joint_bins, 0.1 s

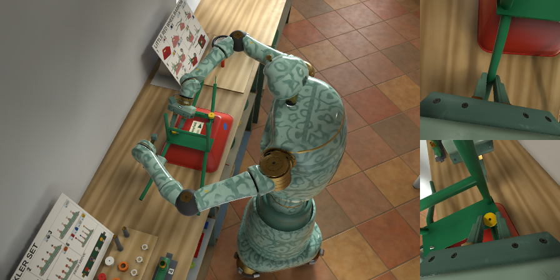R joints 104 27 -107 93 -82 41 -32, 539 17 959, 14 64 -75, 98 -21 0, 26. L joints 86 38 -84 79 -109 90 -87, 562 178 897, -5 -34 -94, -99 14 0, 15. Torso joints 292. Base. Camera 68 1038 2391, 17 -57 -80, -96 -30 0

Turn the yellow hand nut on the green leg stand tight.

131 128 126 140 84 128 188 0 128 128 128 129 128 128 128 1 128 128 128 128
